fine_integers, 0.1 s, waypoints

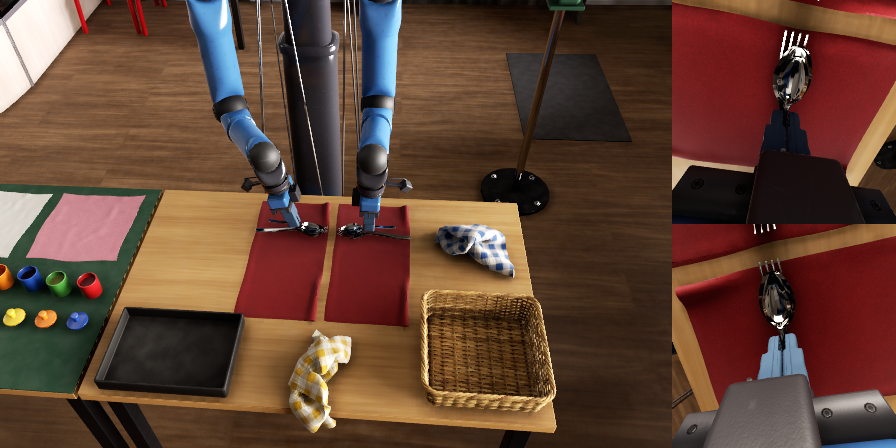R 383 9 46, 0 24 -97, 100 0 0, 5. L 381 211 44, 0 -3 -100, -100 0 0, 5. Base. Camera 1457 268 1156, -69 -9 -72, -10 99 -3
38350,942,4645,-20947,-20939,-2480,514,38110,21068,4400,22042,-22090,331,503,0,0,0

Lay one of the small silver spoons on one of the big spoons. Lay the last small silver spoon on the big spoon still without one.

38385,923,4709,-20953,-20940,-2484,1514,38119,21071,4373,22048,-22088,345,1503,-17,-6,-3
